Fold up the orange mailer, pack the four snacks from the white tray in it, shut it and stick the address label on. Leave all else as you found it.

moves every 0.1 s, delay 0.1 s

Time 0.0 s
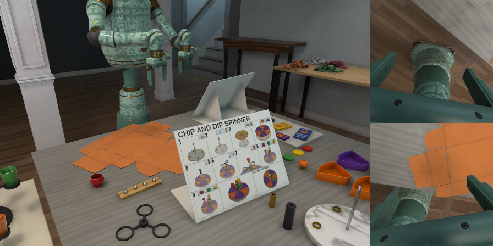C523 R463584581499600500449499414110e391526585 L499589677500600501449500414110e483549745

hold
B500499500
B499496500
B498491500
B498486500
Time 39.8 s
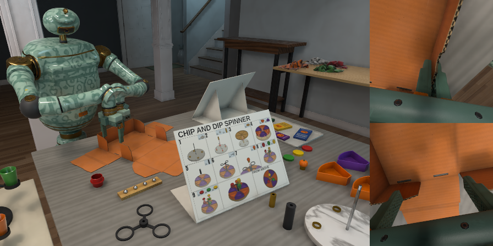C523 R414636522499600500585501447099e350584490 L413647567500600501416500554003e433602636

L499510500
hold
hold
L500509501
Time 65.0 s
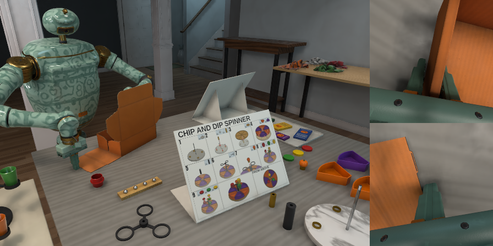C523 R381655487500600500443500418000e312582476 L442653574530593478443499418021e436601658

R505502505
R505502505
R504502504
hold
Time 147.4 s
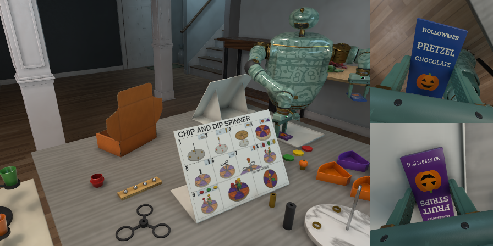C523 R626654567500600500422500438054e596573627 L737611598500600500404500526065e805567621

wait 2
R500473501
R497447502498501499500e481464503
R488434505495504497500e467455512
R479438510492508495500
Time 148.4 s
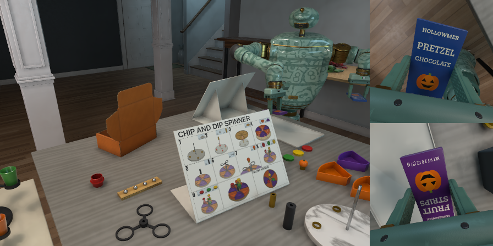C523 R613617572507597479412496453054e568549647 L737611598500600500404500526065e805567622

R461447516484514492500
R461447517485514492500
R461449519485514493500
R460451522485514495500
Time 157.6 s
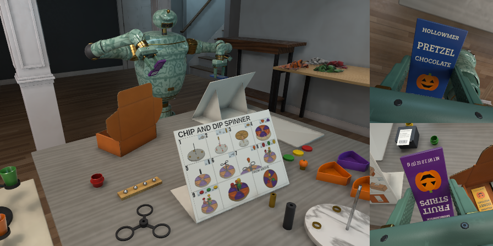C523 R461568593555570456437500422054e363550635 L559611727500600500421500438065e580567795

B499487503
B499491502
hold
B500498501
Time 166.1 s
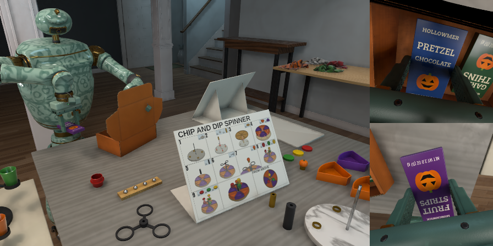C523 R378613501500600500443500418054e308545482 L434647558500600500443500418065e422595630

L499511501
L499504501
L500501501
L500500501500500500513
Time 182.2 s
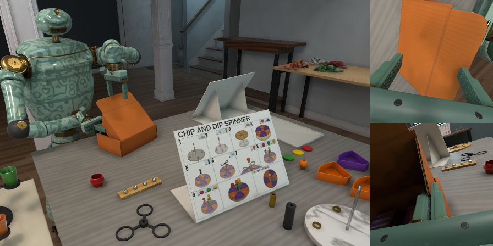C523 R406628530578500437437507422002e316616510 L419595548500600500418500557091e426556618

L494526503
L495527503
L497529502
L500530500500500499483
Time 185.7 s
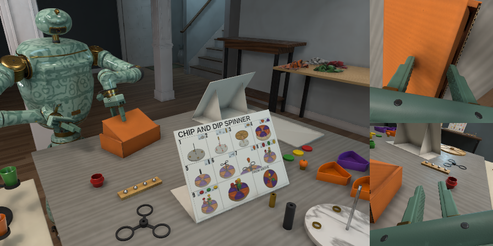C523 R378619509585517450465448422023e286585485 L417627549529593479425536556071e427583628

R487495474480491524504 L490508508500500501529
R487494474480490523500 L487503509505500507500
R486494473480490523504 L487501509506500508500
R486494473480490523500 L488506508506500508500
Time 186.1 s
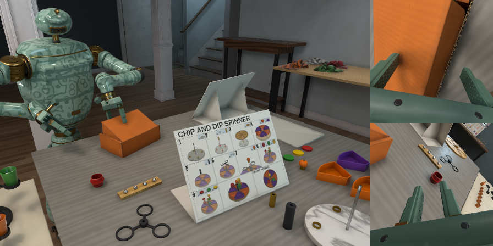C523 R372617497583533454498421439028e272570483 L413629552524595481424531557101e427583629

R486494474479490524500 L492514506
R486494473479490524500 L495517504502500503500
R486494473479491523500 L496517503
R489495479485493517500 L497516502
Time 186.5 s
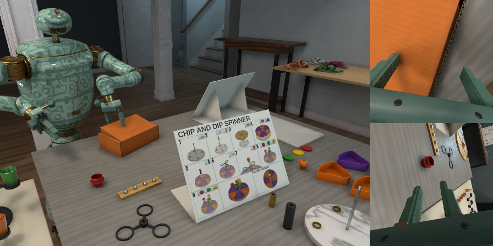C523 R366615485575547454534412466028e261564487 L411635554520597485423525558100e426586630

R494498490493496508500 L498513502
R498499498498499502500 L499509501
hold
hold
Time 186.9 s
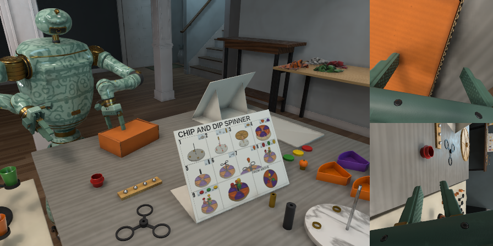C523 R365614483573550453542413473028e259563488 L411639554520597485423525558100e426588630

hold
hold
hold
R500500500
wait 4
L499502501
L499503501
hold
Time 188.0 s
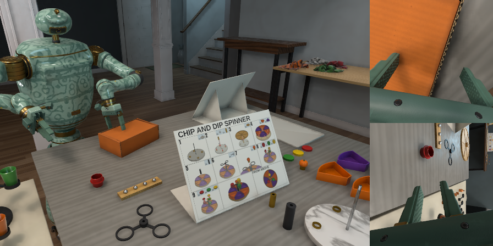C523 R365614483573550453542413472028e260563487 L411639554520597485423525558100e426589630

hold
L499488490500500500481
L499474478499500498460
L499474465497500496467
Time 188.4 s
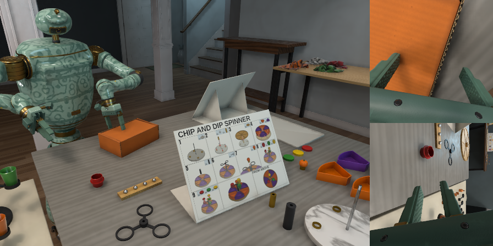C523 R365614483573550453542413472028e260563487 L411636551521596484423527558069e425585626

L498485459496500494460
L498491456495501493468
L499493456495501493478
L499499463495500494500
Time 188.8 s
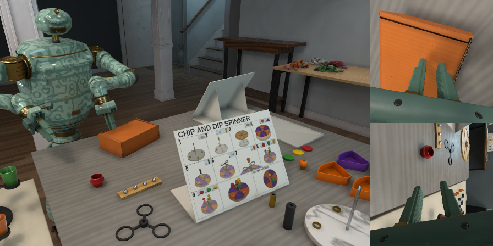C523 R365614483573550453542413472028e260563487 L410630534529593479426536557004e417582612

L499505472496500495500
L499512485
L499515495
L500510500
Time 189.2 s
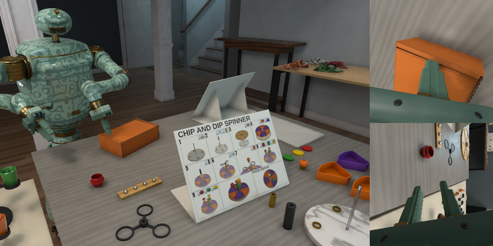C523 R365614483573550453542413472028e260563487 L410633524533591476427541555000e412584607

L500504501
L500503501
hold
L500503501
L500506501
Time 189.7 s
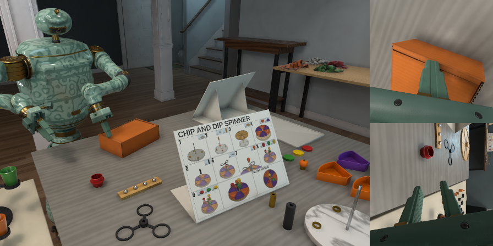C523 R365614483573550453542413472028e260563487 L410634524534591475428542555000e412585607

L500509501
L500511501
L500513501
L500515501
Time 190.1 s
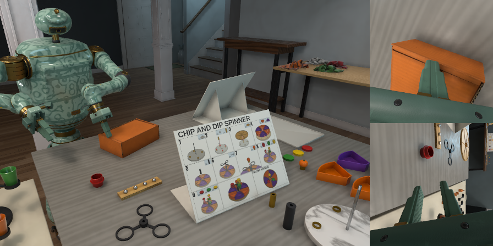C523 R365614483573550453542413473028e260563487 L410634524534590474428543555000e412585607

hold
L500516501
hold
L500516501
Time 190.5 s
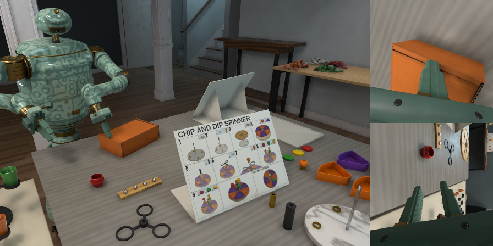C523 R365614483573550453542413473028e260563487 L410634524535590474428543554000e412585607

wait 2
L499507502
L499494504501500502510
L501474508502500502508
L507457515503500503525
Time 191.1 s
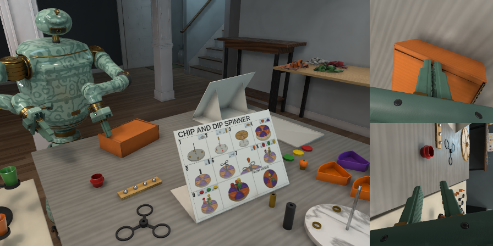C523 R365615482573550453542413472028e259563487 L410630525533591475428541555006e414583608

L518461530505500507500
L529477544507500510540
L535487550509500512524
R500500501 L535489552509500512526
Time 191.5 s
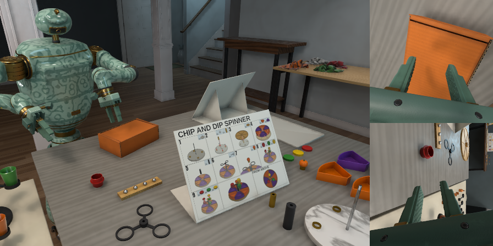C523 R365614483573550453542413472028e259563487 L421619540522596483423527558053e424577619

L534489552509500512500
L535489553509499512524
L535489553509499512500
L532489550509500511500
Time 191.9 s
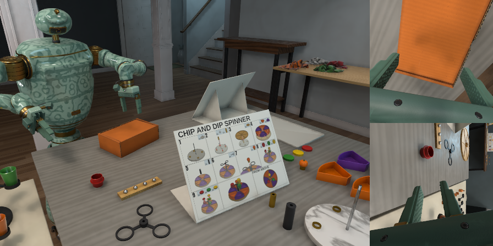C523 R365614483573550453542413472028e260563487 L436615562505600496420507560101e433572636

L520492532506500507500
L508496513
hold
hold
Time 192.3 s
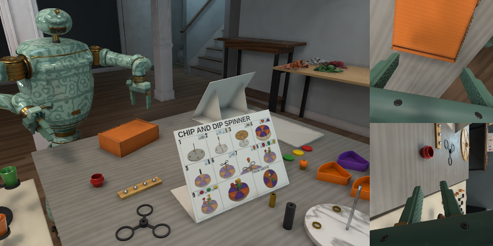C523 R365614483573550453542413472028e260563487 L441613569499600501420499560101e435569640

hold
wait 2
L499499502
hold
hold
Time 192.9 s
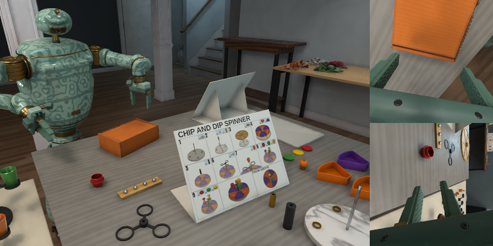C523 R365614483573550453542413472028e260563487 L441613570499600501420499560101e435569641

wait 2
B501502502
B504505505
B507509509
L501501501 B510513513
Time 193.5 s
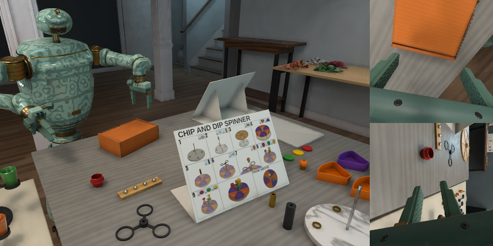C523 R368614484573550454542413473028e264563488 L443612572499600501420499559101e437569643

B513517516
B515520520
B517523523
B520527527
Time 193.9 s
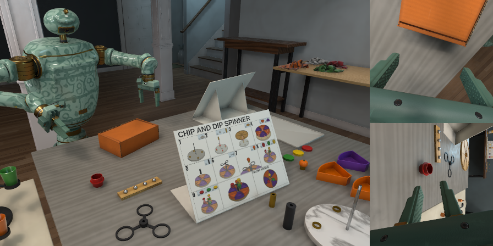C523 R384614490575550457543413475028e281563489 L454613582499600501417499555101e445569654

B522529529
B523531531
B524533532
B525534533
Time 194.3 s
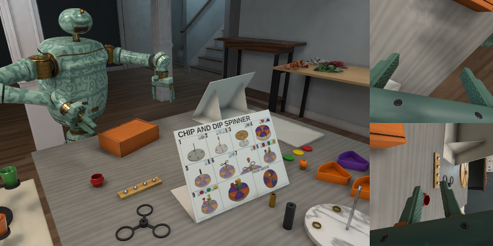C523 R409614503579550464545413479028e308563493 L472613600499600501412499548101e456569672

B526536535
B526536535
B526536535
B526535535
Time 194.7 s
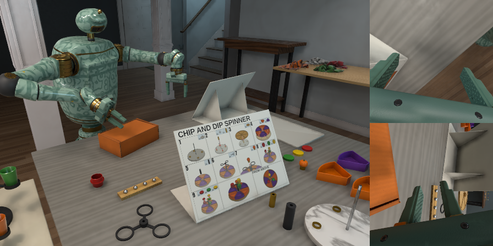C523 R438614521582550472547413484028e338563500 L490613624499600501408499539101e467569694

B526535535
B525534533
B523532531
B522530529
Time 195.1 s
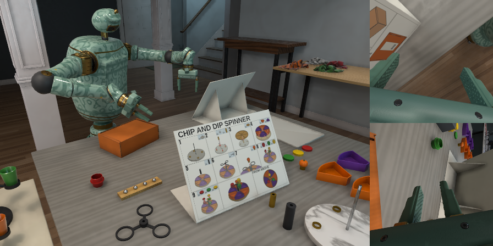C523 R464614541584550481549413488028e366563510 L506613649499600501404499529101e476569715

B520528527
B518524524
B516521522
B514518519
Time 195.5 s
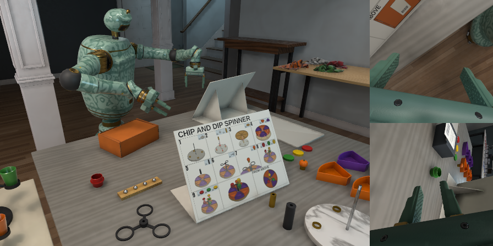C523 R482614558586550487549413492028e387563519 L516613669499600500402499522101e481569732

B511515514
B508511510
B506507507
hold
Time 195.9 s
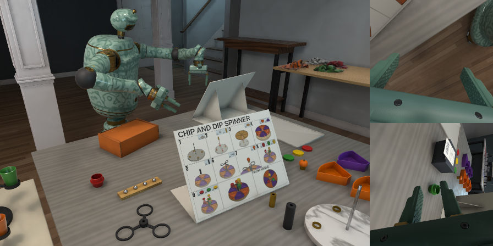C523 R491614567586550491550413494028e396563524 L520613680499600500402499518101e483569740

hold
hold
hold
hold
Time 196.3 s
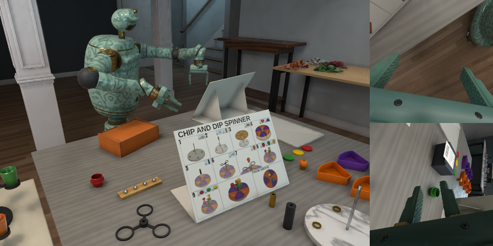C523 R492614568586550491550413494028e396563524 L521613680499600500402499518101e483569740

hold
hold
R523499493500502500500
R546499487500504500500
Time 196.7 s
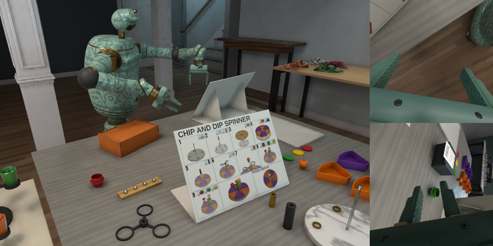C523 R492614567586550491550413494028e399563524 L521613680499600500402499518101e483569740

R558500484500505500500
R557499484500505500500
R556498484500505500500e542499511
R556498484500505500500e543497514
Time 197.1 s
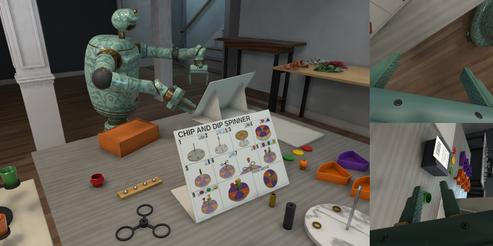C523 R516615561585550485549414491028e417564528 L521613680499600500402499518101e483569740

R557499484500505500500e543497517
R553499485500505500500
R533498490
hold
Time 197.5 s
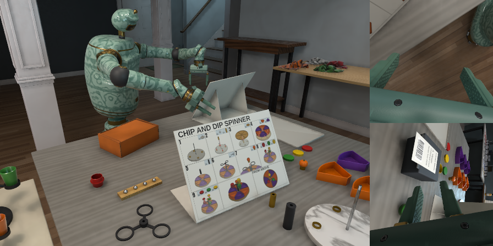C523 R539615554584550479549414487028e432563534 L521613680499600500402499518101e483569740

R500498499
hold
R502503503499500498500
R513517515499501490500
